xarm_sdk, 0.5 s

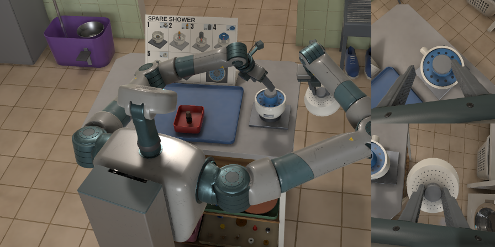R 693 -336 241, 41 -7 -91, 14 -98 14, 37. L 738 -100 182, 48 -21 -85, -40 -92 0, 78. Base. Camera -765 -624 1537, 62 37 -70, 42 -90 -11
right.set_servo_cartesian([693.4, -336.4, 241.2, 171.6, -22.9, 11.3])
right.set_gripper_position(245)
left.set_servo_cartesian([738.2, -99.7, 181.6, 179.9, -31.3, -23.2])
left.set_gripper_position(516)
base.move(0.0, 0.0, 0.0)

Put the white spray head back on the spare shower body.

right.set_servo_cartesian([725.9, -209.5, 243.5, 175.6, -9.2, 21.0])
right.set_gripper_position(180)
left.set_servo_cartesian([708.5, 24.6, 194.5, 179.9, -29.5, -15.5])
base.move(0.1, 0.1, 0.0)
